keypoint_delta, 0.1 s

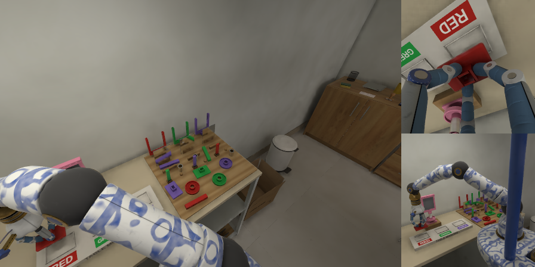R -518 636 225, 0 100 0, -91 0 42, 20, tips 0 -19 146, 15 8 146, -16 8 146. Base. Camera 1618, 0 65 76, 100 0 0

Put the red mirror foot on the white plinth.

R499533500485500507512500494t499510496i496496498m507492496 B500500500
